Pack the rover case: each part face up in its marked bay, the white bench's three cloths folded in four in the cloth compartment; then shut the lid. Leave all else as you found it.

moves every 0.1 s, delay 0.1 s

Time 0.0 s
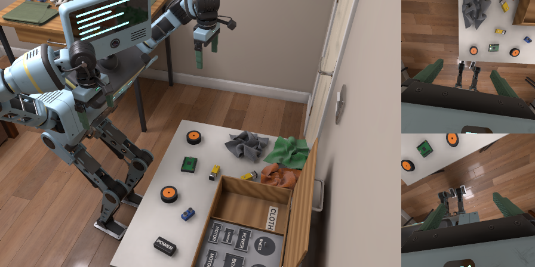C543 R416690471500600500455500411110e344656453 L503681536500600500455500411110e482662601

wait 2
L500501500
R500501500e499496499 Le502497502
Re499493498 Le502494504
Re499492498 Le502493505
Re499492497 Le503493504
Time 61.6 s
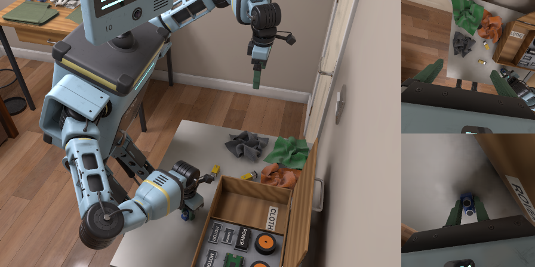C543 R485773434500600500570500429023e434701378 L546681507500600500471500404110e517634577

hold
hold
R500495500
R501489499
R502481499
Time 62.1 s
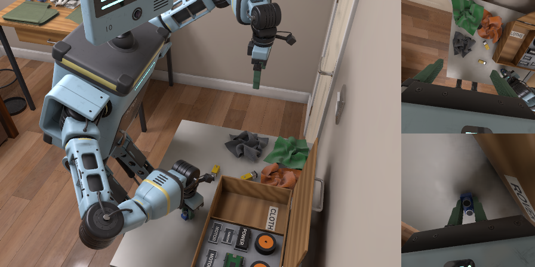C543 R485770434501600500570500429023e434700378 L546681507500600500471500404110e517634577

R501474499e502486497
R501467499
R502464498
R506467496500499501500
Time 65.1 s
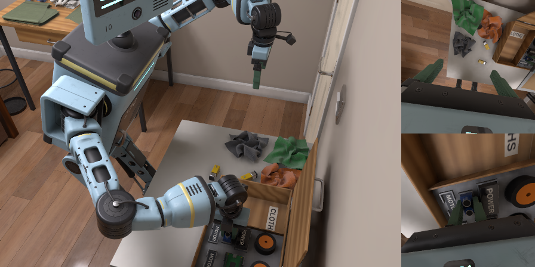C543 R517757405500600499596500470023e445692381 L546681507500600500471500404110e517634577

R500503500
R500503500500500500500
R500503500
R500500500
hold
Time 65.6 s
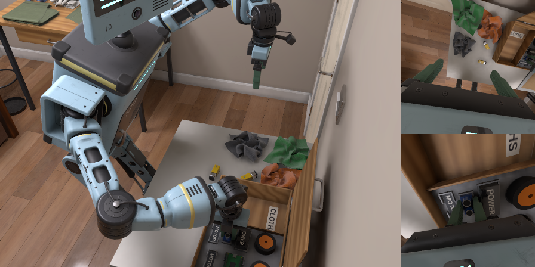C543 R517757405500600500596500471023e445693381 L546681507500600500471500404110e517634577

hold
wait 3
R500500500500500500510
R500500500500500500506
hold
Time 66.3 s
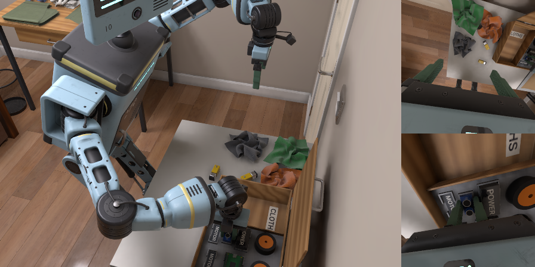C543 R517757405500600500596500471030e445693381 L546681507500600500471500404110e517634577

hold
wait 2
R500496500
R500490500
R501482500
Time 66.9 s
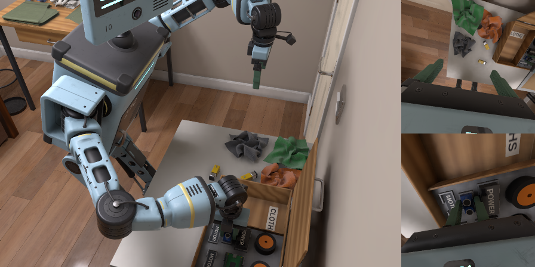C543 R517755405500600500596500471029e445692380 L546681507500600500471500404110e517634577

R500477502
R499478511
R498482521500501500515
R496490534500502500500
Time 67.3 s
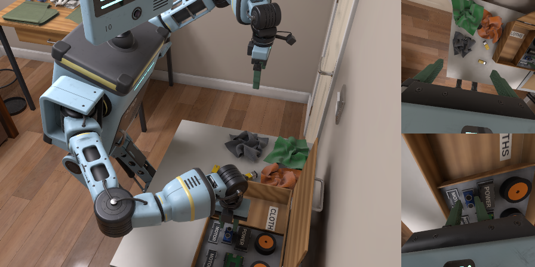C543 R517746409500600499596500470031e445689380 L546681507500600500471500404110e517634577

R495497544500502500500
R494500549500502501500e517502510
R494500549501503501500e519502512
R495501550501503500500e520504514
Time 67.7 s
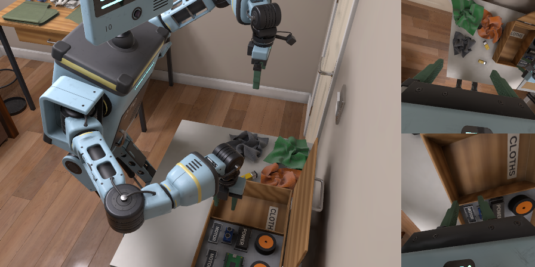C543 R515745430499600499594500467044e452690384 L546681507499600500471500404110e517634577

R495501550
R494501550500502500500
R494501550500503500500
R494501550
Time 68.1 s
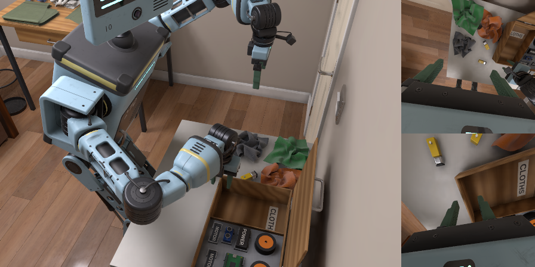C543 R512746452500600499593500463044e463693393 L546681507500600500471500404110e517634577

R494501549501502500500
R495502546501502500500e523504527
R495505543500502500500e521504528
R496511534e515508524
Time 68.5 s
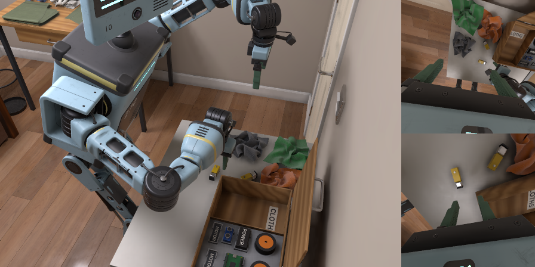C543 R510747473500600499592500460044e473695405 L546681507500600500471500404110e517634577

R497518525501501500500e509511518
R499522515
R499523508
R500518504500500500500
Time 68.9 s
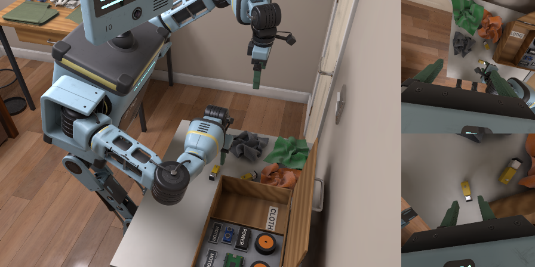C543 R510756480500600500591500460044e475701411 L546681507500600500471500404110e517634577

R500511503
R500505501
R500502500
hold
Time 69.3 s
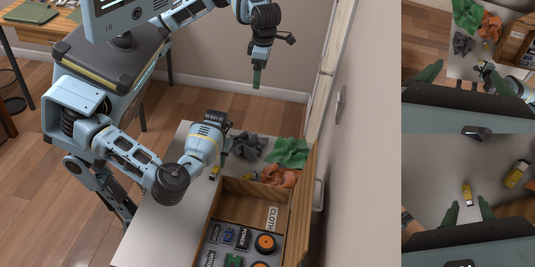C543 R510759481500600500591500460044e475702412 L546681507500600500471500404110e517634577

hold
hold
R499508500500499500492
R499516499
R499522499
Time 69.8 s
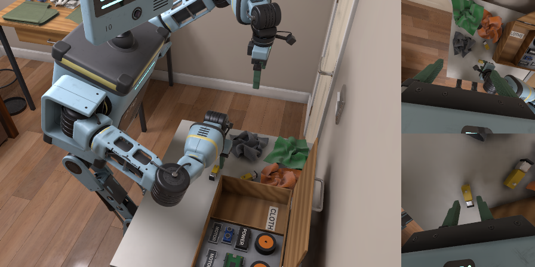C543 R509763481500600500592500460036e475704412 L546681507500600500471500404110e517634577

R499525499500499500500
R499520499
R500512500
R500505500
